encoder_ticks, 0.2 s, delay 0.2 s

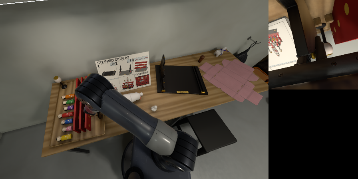R joints -68 70 79 74 -40 -37, 412 505 90, 78 27 -57, -33 95 0, 12. Torso joints 573. Base. Head 6 57. Camera 10 163 825, 54 6 -84, 10 -99 0
1273,2843,2950,2895,1591,1631,12,573,0,0,2048,2116,2697

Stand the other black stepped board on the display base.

1275,2800,2972,2918,1597,1600,0,573,0,0,2048,2116,2697
